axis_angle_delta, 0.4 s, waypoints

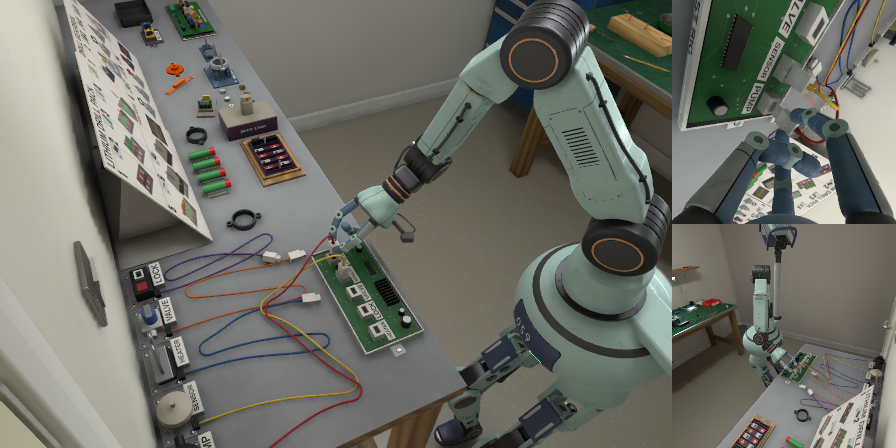R 397 -274 64, 76 9 -65, 64 7 76, 26, tips 0 28 103, 18 7 149, -15 6 149. Base. Camera 672 410 901, -25 -64 -73, -94 33 3

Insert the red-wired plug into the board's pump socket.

position: 0.0 0.0 -0.9; rotation: -0.41 -0.91 0.08 0.2; gripper: 1.2; thumb: 0.0 0.0 0.0; index: -1.2 -0.2 -0.5; middle: 1.2 -0.3 -0.5
